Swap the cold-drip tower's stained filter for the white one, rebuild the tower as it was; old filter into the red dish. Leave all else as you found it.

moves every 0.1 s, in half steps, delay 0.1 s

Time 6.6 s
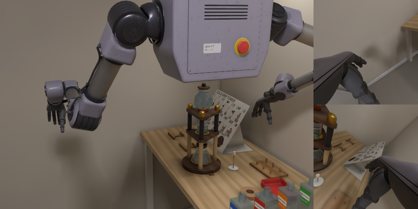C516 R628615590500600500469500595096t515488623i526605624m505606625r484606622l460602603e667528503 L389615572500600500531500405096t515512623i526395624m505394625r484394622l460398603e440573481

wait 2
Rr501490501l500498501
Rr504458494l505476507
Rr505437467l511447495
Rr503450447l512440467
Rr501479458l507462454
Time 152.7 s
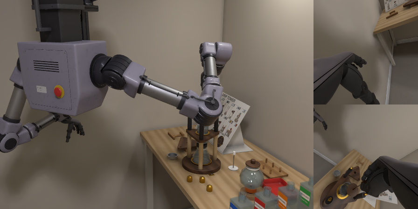C516 R560580588501600497474503597006t515537623i521558625m505557625r488543556l472540551e544577504 L383656640501600500452500412096t515512623i526395624m505394625r484394622l460398603e334621548

R549490486496540499500
R552496483496540499500
R553500482496538499500
R555504480499540499500
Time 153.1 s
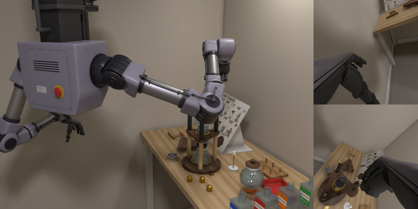C516 R570577584500600493503507600006t516537623i521558625m505557625r488543556l472540551e545575503 L383656640501600500452500412096t515512623i526395624m505394625r484394622l460398603e334621548

R556508479499540499500t501506499m500497499
R556512476497540497500t501507498i500497499
R557516477499540499500m500496498
R557518474499540499500t500508497i500496499
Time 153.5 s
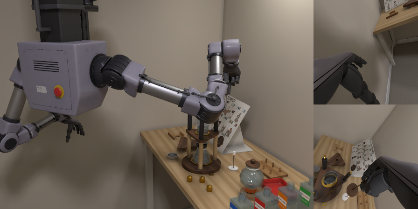C516 R581579580498600492531509595005t516537623i521558625m505557625r488543556l472540551e545573500 L383656640501600500452500412096t515512623i526395624m505394625r484394622l460398603e334621548

R557520472499540499500
R559524470500540497500
R557526469500540497500
R556528467500538497500
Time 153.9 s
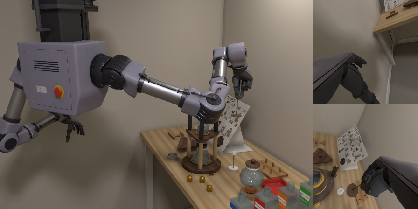C516 R593583574496600492557509582005t516538623i521558625m505557625r488543556l472540551e545573496 L383656640501600500452500412096t515512623i526395624m505394625r484394622l460398603e334621548

R554532466500540497500
R553534465500540497500
R553538462500538497500
R553540459500538497500
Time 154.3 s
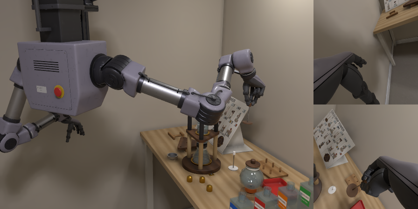C516 R604590567495600493578508562005t516538623i521558625m505557625r488543556l472540551e544573494 L383656640501600500452500412096t515512623i526395624m505394625r484394622l460398603e334621548

R548544455500540497500
R545548452501540496500
R545554449501540496500
R544558445501540496500
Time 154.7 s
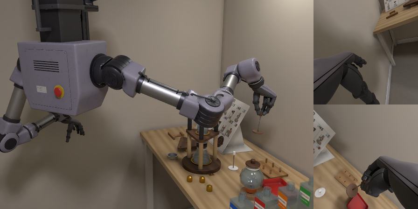C516 R614599558495600495592506538005t516538623i521558625m505557625r488543556l472540551e543574491 L383656640501600500452500412096t515512623i526395624m505394625r484394622l460398603e334621548

R539564444504540496500
R535568442503538494500
R532574440501538493500
R528580438501540493500
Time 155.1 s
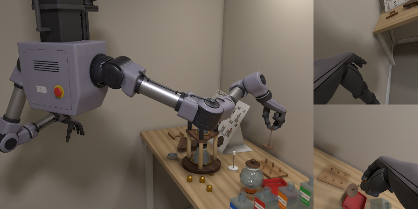C516 R623612546497600498599503511005t516538623i521558625m505557625r488543556l472540551e541576487 L383656640501600500452500412096t515512623i526395624m505394625r484394622l460398603e334621548

R524588437501540493500
R518588446501538493500
R512584461501532496500
R506574479500528497500
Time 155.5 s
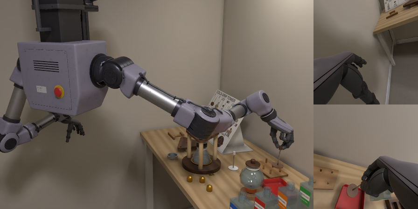C516 R628629534501600500599499483005t516538623i521558625m505557625r488543556l472540551e537584488 L383656640501600500452500412096t515512623i526395624m505394625r484394622l460398603e334621548

R503558494500522497500
R500548500499516499500
R499528501500510500500
R500510500500504500500
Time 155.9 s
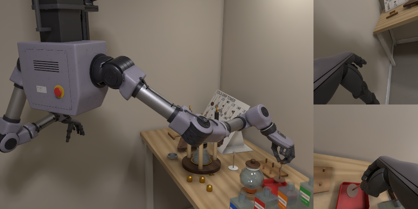C516 R629642531502600500594498467005t516538623i521558625m505557625r488543556l472540551e533594496 L383656640501600500452500412096t515512623i526395624m505394625r484394622l460398603e334621548

hold
hold
R499512501499500499500
R500524503498500496500
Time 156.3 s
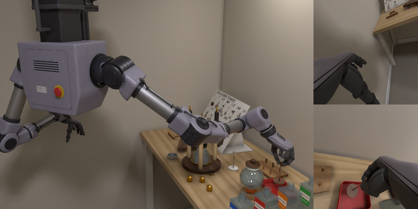C516 R629644531502600500594498465005t516538623i521558625m505557625r488543556l472540551e533594497 L383656640501600500452500412096t515512623i526395624m505394625r484394622l460398603e334621548

R499528501
R499524501
R501518499
R501518501t500505499i500497499m500497499
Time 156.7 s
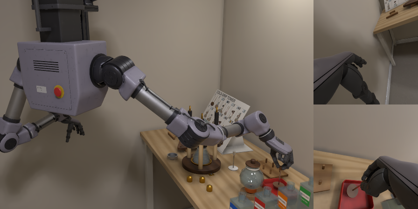C516 R629649531504600499594496465005t516538623i521558625m505557625r488543556l472540551e532597499 L383656640501600500452500412096t515512623i526395624m505394625r484394622l460398603e334621548

R500512500t500502500i500499500m500499500
Rt500499500i500501500m500501500
hold
Ri500501500m500501500
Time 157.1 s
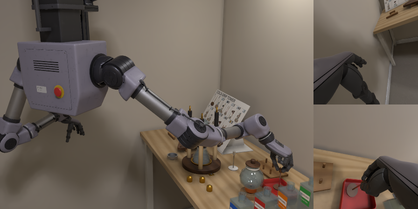C516 R629651531504600499594496465007t516537624i521559625m505558625r488543556l472540551e531598501 L383656640501600500452500412096t515512623i526395624m505394625r484394622l460398603e334621548

Rt500499500i500501500m500501500
Rt500497500i500503500m500503500
Rt500492500i501507500m500508500r500499503l500499502
Rt500488500i501510500m500511500r500498506l501498505
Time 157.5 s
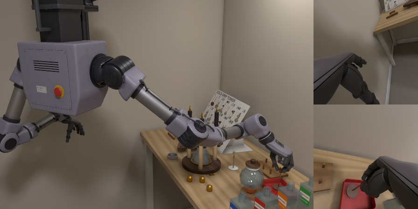C516 R629651531504600499594496465010t516535623i522561625m505560625r488543556l472540551e531598501 L383656640501600500452500412096t515512623i526395624m505394625r484394622l460398603e334621548

Rt500490501i501508500r500498506l501498506
Rr500499505l500499505
Ri500502500r500499504l500500504
hold
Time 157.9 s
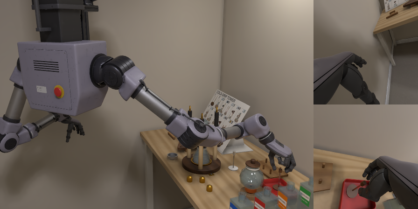C516 R629651531504600499594496465032t516523624i523570625m505571625r489540563l473538557e531598501 L383656640501600500452500412096t515512623i526395624m505394625r484394622l460398603e334621548

R500498500500498500500r500500502
R500484500500494500500
R500468500500486500500t500502500i500499500m500499500
R500454500500480500500t500505500i500496500m500496500
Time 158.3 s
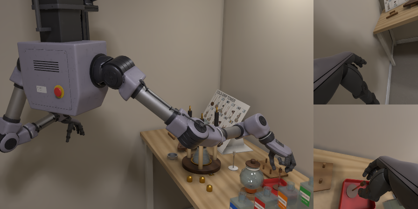C516 R629650531504600499594496467033t515523624i523571625m505571625r489540566l473538559e531597499 L383656640501600500452500412096t515512623i526395624m505394625r484394622l460398603e334621548

R499450501501478501500
R493450513502472504500t499500500i500501500m500501500
R485456524500466506500t500505499i500499500m500498500r500500499l500500499
R478464535500462506500t500501500m500499500r500500501l500499500
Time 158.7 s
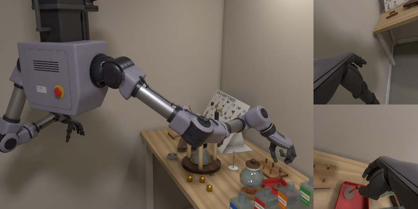C516 R628640532503600500598497482026t515527624i522568625m505568625r489540566l473538559e534590489 L383656640501600500452500412096t515512623i526395624m505394625r484394622l460398603e334621548

R473468540500460506500i500499500m500499500r500499500
R469474545500458503500t500505499i500498500m500498499r500500499l500500499
R466480545500460503500t500499500i500501500m500501500r500500499l500500501
R463486548500460503500t500503499i500499500m500498500l500501500
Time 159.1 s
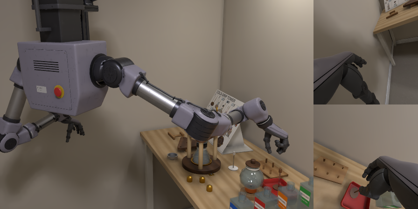C516 R623633540501600500599499511023t515529624i522567625m505567625r489540566l473537559e536582482 L383656640501600500452500412096t515512623i526395624m505394625r484394622l460398603e334621548

R460488551500460503500t500497501m500500501r500500501l500500501
R459490552501458501500
R459494552501458501500
R459498552500460500500
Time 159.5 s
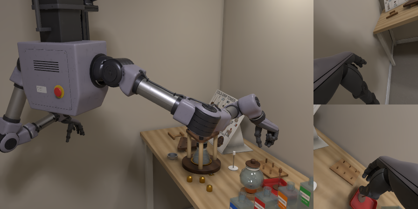C516 R615631550499600500592501539023t515528624i522567625m505566625r489540566l473538559e537578479 L383656640501600500452500412096t515512623i526395624m505394625r484394622l460398603e334621548

R458498554500460500500
R458502551500460500500
R458502551503460500500
R456508552503460500500
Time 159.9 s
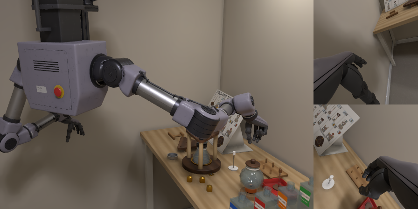C516 R606630561500600499577501564024t515528625i522567625m505566625r489540566l473537560e536581481 L383656640501600500452500412096t515512623i526395624m505394625r484394622l460398603e334621548

R458510551500460500500
R457518548500460500500
R462526543500460500500
R467538538501460501500
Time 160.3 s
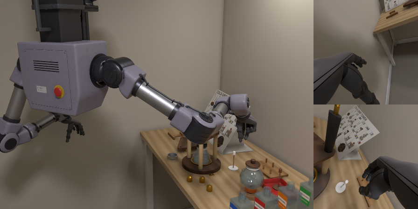C516 R598632572501600500556500583024t515528625i522567625m505566625r489540566l473537560e534588486 L383656640501600500452500412096t515512623i526395624m505394625r484394622l460398603e334621548

R474542530501464501500
R483540517500470500500
R494532506500476500500
R500526500500480500500
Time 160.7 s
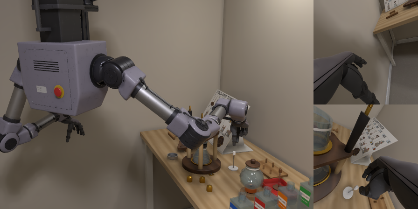C516 R592640578500600500533500595024t515528625i522567625m505566625r489540566l473537560e531595494 L383656640501600500452500412096t515512623i526395624m505394625r484394622l460398603e334621548

R501520499500484500500
R501514499500490500500
hold
hold
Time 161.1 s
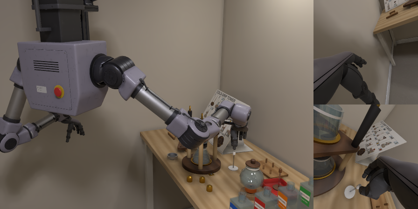C516 R592645578500600500521500598024t515528625i522567625m505566625r489540566l473537560e531597496 L383656640501600500452500412096t515512623i526395624m505394625r484394622l460398603e334621548

hold
R500510500
R500520500
R499526499
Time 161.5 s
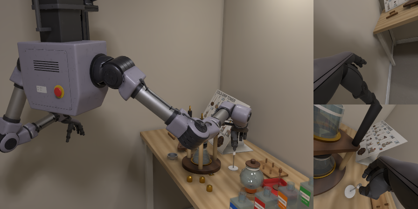C516 R592646578500600500521500598024t515528625i522567625m505566625r489540566l473537560e531597497 L383656640501600500452500412096t515512623i526395624m505394625r484394622l460398603e334621548

R500526500t500503500m500498500
R500524500t500506500i500496500m500495500
R500520500m500495500
R501512499t500505500i500496500m500495500
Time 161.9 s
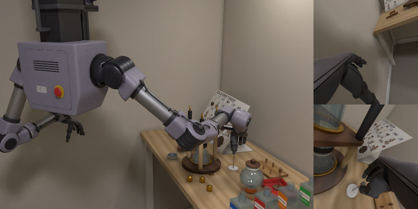C516 R592652578500600501521500598017t515531625i522565625m505563626r489540566l473537560e529599499 L383656640501600500452500412096t515512623i526395624m505394625r484394622l460398603e334621548

Rt500505500i500496500m500495500
Rt500505500i500496500m500495500
Rt500505500i500496500m500494500
Rt500500499i500496500m500499499
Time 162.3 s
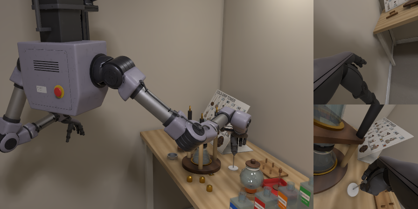C516 R592653578500600500521500598008t515536625i522560625m505558626r489540566l473537560e529600499 L383656640501600500452500412096t515512623i526395624m505394625r484394622l460398603e334621548

Rt500503499i500499500m500498499
Rt500508497i500499499m500497498r500500499l500500499
Rt501512497i500497499m500495498r500500497l500500498
Rl500500497
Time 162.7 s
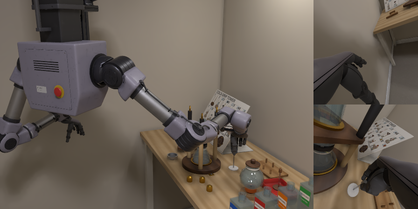C516 R592653578500600500521500598006t515537624i522559625m505557626r489540566l473537559e529600499 L383656640501600500452500412096t515512623i526395624m505394625r484394622l460398603e334621548

Rt501509498i500496499r500500497
R500496500m500494498r500500497l500500498
R500482500l500500498
R499462501r500500497l500500498
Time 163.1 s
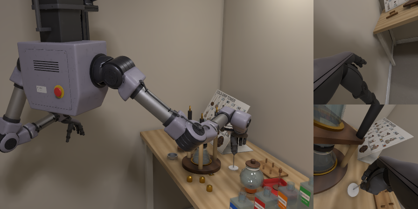C516 R592652578500600500521500598005t515538625i522559625m505557626r489540561l473537556e529600499 L383656640501600500452500412096t515512623i526395624m505394625r484394622l460398603e334621548

R496438502499500501500
R493420502497500503500t500509497r500501497l500501498
R486404503497500503500
R478396506496500504500t500510496i500495498r500501498l500501498
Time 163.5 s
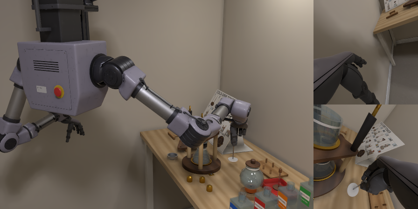C516 R591638578499600499521501598005t515538625i522559625m505557626r488541558l473538554e532595495 L383656640501600500452500412096t515512623i526395624m505394625r484394622l460398603e334621548

R472394506494498506500t501511496m500494497r500501498l500501498
R469390509496498507500t501512496i500494498
R465394511496498507500r500501499l500501499
R461394512496500507500r500501500l500501499
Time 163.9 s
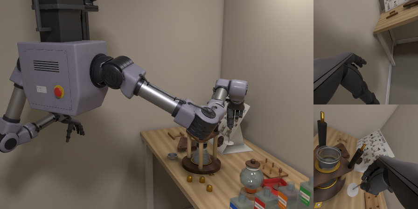C516 R585616580496600496520504598004t515538624i521559625m505556626r488542556l472539552e538584491 L383656640501600500452500412096t515512623i526395624m505394625r484394622l460398603e334621548

R455400515496500507500
R448404517496500507500
R438410521496500507500
R433422524497500509500
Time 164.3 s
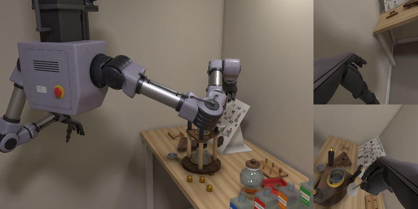C516 R575596583492599493520508598004t515538624i521559625m505556626r488543556l472540551e542577493 L383656640501600500452500412096t515512623i526395624m505394625r484394622l460398603e334621548

R423438532499500510500
R422460533502500510500
R444498527503500508500
R472528515503500506500
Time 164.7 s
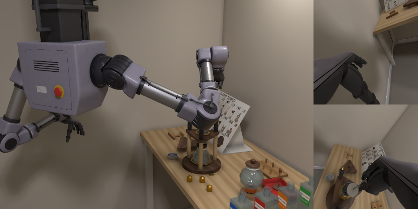C516 R559585589486599494520509598004t515538624i521559625m505556626r488543556l472540551e542581504 L383656640501600500452500412096t515512623i526395624m505394625r484394622l460398603e334621548

R492540506
R499536501501500501500
R500524500
hold
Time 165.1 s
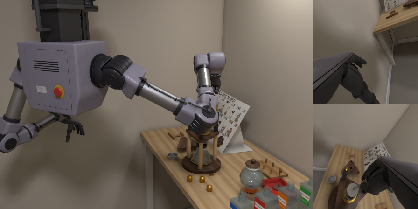C516 R557592590484599495520508598004t515538624i521559625m505556626r488543556l472540551e540585503 L383656640501600500452500412096t515512623i526395624m505394625r484394622l460398603e334621548

hold
hold
R501502499
R503504497
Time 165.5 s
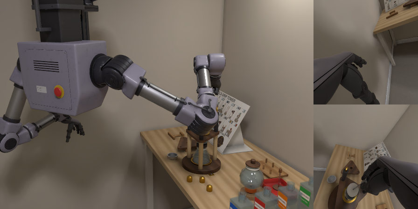C516 R557592590484599495520508598004t515538624i521559625m505556626r488543556l472540551e540585502 L383656640501600500452500412096t515512623i526395624m505394625r484394622l460398603e334621548

R503508494
R503510497
R501510499
R503508503
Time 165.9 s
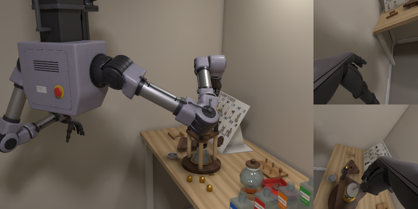C516 R558594590484599495520508598004t515538624i521559625m505556626r488543556l472540551e540585500 L383656640501600500452500412096t515512623i526395624m505394625r484394622l460398603e334621548

R504506501
R504504501
R503504500
R501506501
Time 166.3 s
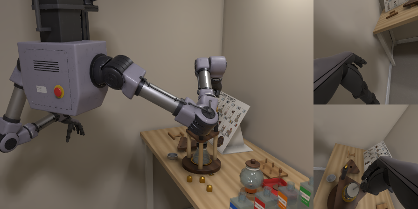C516 R559595590484599495520508598004t515538624i521559625m505556626r488543556l472540551e540585501 L383656640501600500452500412096t515512623i526395624m505394625r484394622l460398603e334621548

R501508501
R500506500
hold
hold
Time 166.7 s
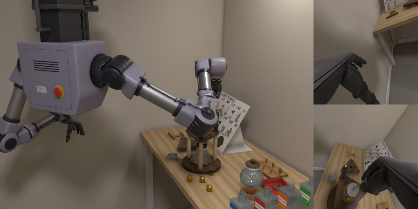C516 R559597590484599495520508598004t515538624i521559625m505556626r488543556l472540551e539586501 L383656640501600500452500412096t515512623i526395624m505394625r484394622l460398603e334621548

hold
R496508499501500496500
R490518496504500490500
R486530492507502484500
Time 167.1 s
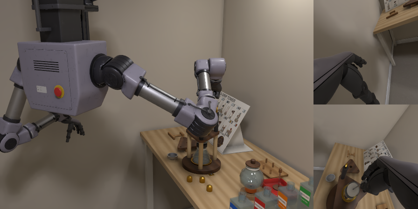C516 R558598590486599496520507598004t515538624i521559625m505556626r488543556l472540551e539586500 L383656640501600500452500412096t515512623i526395624m505394625r484394622l460398603e334621548

R481536491508500483500
R480546492507500484500
R484554496505500486500
R490552499503500491500
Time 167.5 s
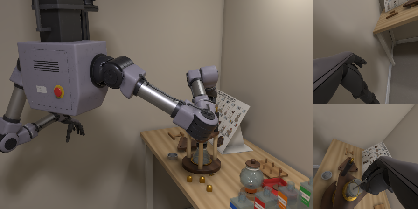C516 R555606588498600500521500598004t515538624i521559625m505556626r488543556l472540551e537585490 L383656640501600500452500412096t515512623i526395624m505394625r484394622l460398603e334621548

R494544500500500497500
R500534500
R500528500t501508498i500496499m500495498
R500516500t500503499i500498499m500498499
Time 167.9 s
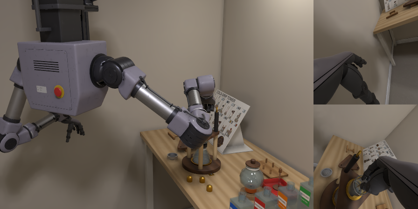C516 R554615588500600501521499598004t515538624i521559625m505556626r488543556l472540551e532593489 L383656640501600500452500412096t515512623i526395624m505394625r484394622l460398603e334621548

Rt500500499i500501500m500501500
Rt500499500
Ri500501500m500501500
Rt500499500i500501500m500501500
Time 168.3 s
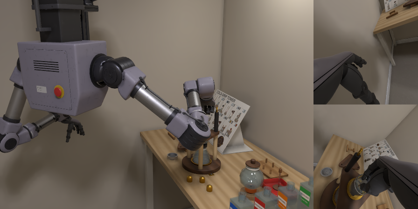C516 R554616588500600501521499598008t515536625i522560625m505557626r488543556l472540551e531594489 L383656640501600500452500412096t515512623i526395624m505394625r484394622l460398603e334621548

Rt500498500i500503500m500504500
Rt500497500
Rt500498500m500504500
Ri500499500m500503500
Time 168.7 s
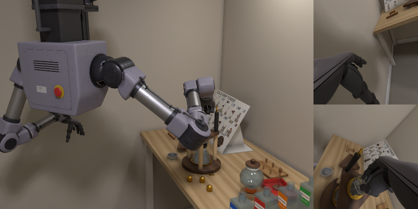C516 R554616588500600501521499598013t515533625i522563625m505560625r488543556l472540551e531594489 L383656640501600500452500412096t515512623i526395624m505394625r484394622l460398603e334621548

R500500500
Ri500498500m500503501
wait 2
R500482500
R497464506t500499500i500501500m500503501
R482448525499494501500t500494500i500505500m500505500r500498504l500498504
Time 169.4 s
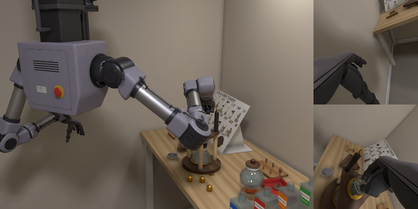C516 R554615588500600501521500598013t515533625i522561625m505562626r488543556l472540551e532593489 L383656640501600500452500412096t515512623i526395624m505394625r484394622l460398603e334621548

R460446545500488503500t500491500i501508500m500507500r500498506l500499504
R438456560504482501500t500489500i501511500m500509500r500498507l500499505
R422472562508478500500t500489500i501511500m500509500r500499506l500499505
R412494558510476498500t500489499i501511500m500510499
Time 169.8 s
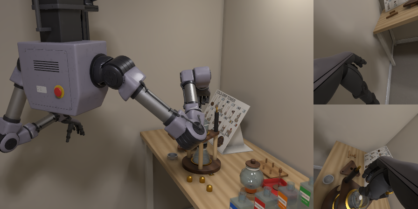C516 R547605596499600502514499599029t515525625i522569625m505570626r489540562l473539555e528602506 L383656640501600500452500412096t515512623i526395624m505394625r484394622l460398603e334621548

R408516551511476497500t500489499i501511500m500510499l500499503
R415544541508480497500t500488500i501511500m500511500
R426568532506488497500t500490500i501509500m500509500
R444588521
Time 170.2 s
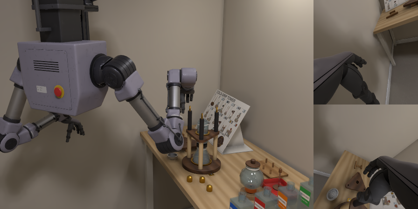C516 R529607607500600509497491600056t515511624i524583625m505583625r489540565l473537559e508617526 L383656640500600500452500412096t515512623i526395624m505394625r484394622l460398603e334621548

R458600512499504499500
R473606505496510499500
R484608502493512499500
R490610499492516500500
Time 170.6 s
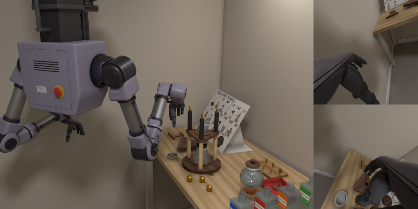C516 R520627611501600509499491600068t515505624i524588625m505588625r489540566l473537559e483626529 L383656640501600500452500412096t515512623i526395624m505394625r484394622l460398603e334621548

R496612496490518502500
R498606496490520502500
R501600496493520502500
R500578497497518500500
